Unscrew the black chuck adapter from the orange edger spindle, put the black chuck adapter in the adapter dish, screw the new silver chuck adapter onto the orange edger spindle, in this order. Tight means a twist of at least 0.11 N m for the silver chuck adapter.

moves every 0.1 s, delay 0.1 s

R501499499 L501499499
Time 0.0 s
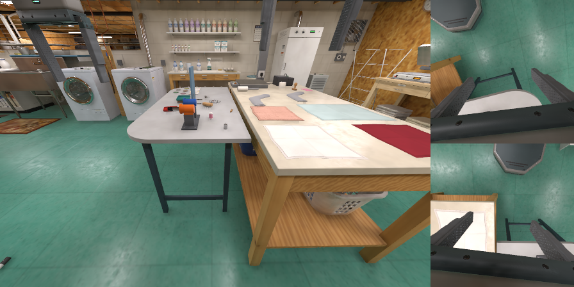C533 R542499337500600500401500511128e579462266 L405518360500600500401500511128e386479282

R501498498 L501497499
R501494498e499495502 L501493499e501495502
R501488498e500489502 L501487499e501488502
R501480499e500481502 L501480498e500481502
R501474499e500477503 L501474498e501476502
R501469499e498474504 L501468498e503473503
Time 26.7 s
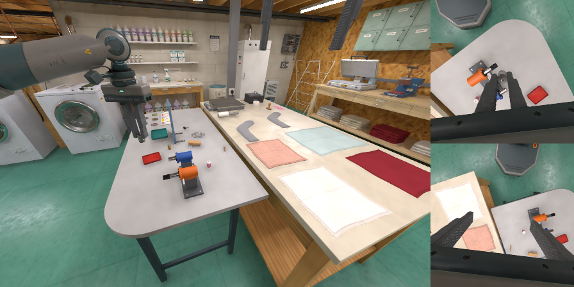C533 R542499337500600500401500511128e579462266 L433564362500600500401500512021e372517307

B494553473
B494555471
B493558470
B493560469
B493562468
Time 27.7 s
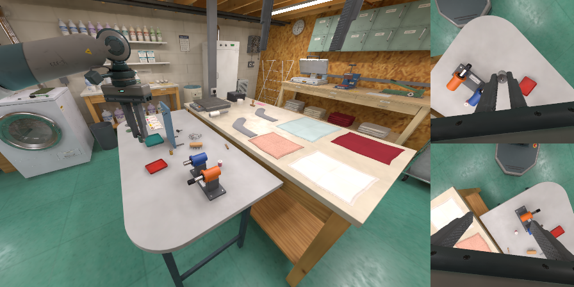C533 R542499337500600500401500511128e582462267 L433564363500600500401500512021e375517306

B492572463
B492573463
B492574462
B493575461
B492575461
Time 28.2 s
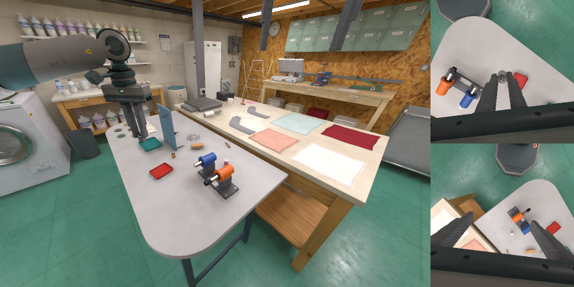C533 R542499337500600500401500511128e582462267 L433564363500600500401500512021e375517306

B492575461
B492576460
B492576460
B492576461
B492576461
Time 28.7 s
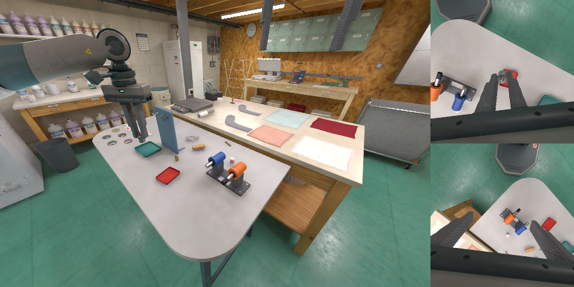C533 R542499337500600500401500511128e582462267 L433564363500600500401500512021e375517306

B492576460
B492576461
B492575461
B492574462
B492573462
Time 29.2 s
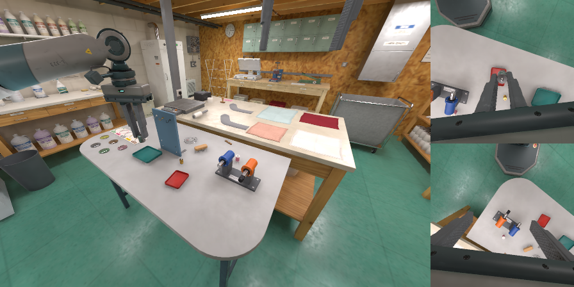C533 R542499337500600500401500511128e582462267 L433564363500600500401500512021e375517306

B492572463
B492571463
B493569464
B493568464
B493566466
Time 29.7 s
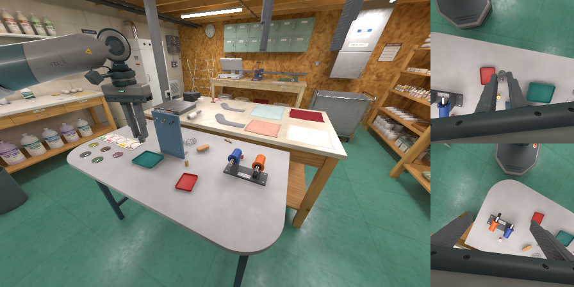C533 R542499337500600500401500511128e582462267 L433564363500600500401500512021e375517306

B492565467
B493563468
B493561468
B493558469
B493556471
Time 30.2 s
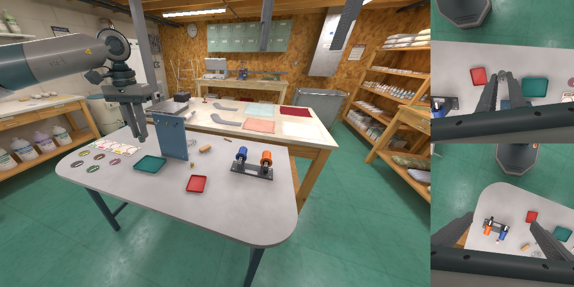C533 R542499337500600500401500511128e582462267 L434564363500600500401500512021e375517306

B494554472
B494551473
B494548475
B495546476
B495543477
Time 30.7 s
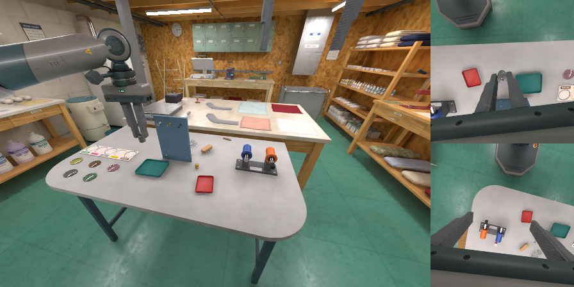C533 R542499337500600500401500511128e579462266 L434564362500600500401500512021e372517307

B495540479
B495537481
B496534482
B496531484
B496528486
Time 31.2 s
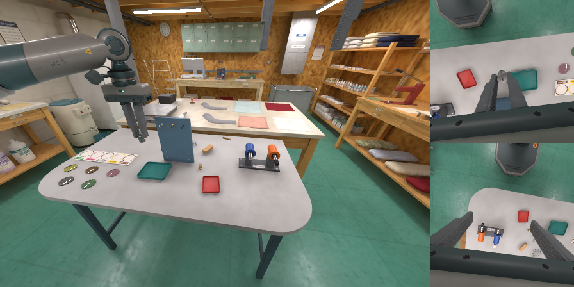C533 R542499337500600500401500511128e581462266 L434564362500600500401500512021e374517307

B497525487
B498521489
B498518491
B498515492
B498511494
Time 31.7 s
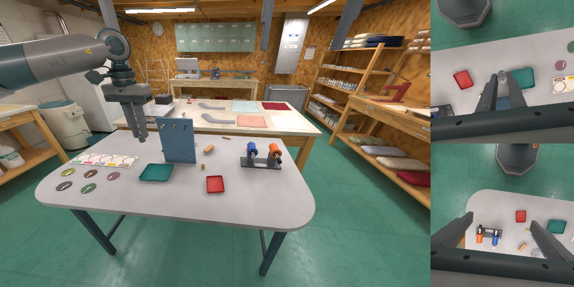C533 R542499337500600500401500511128e580462266 L434564362500600500401500512021e373517307

B499507496
B499504498
hold
hold
hold
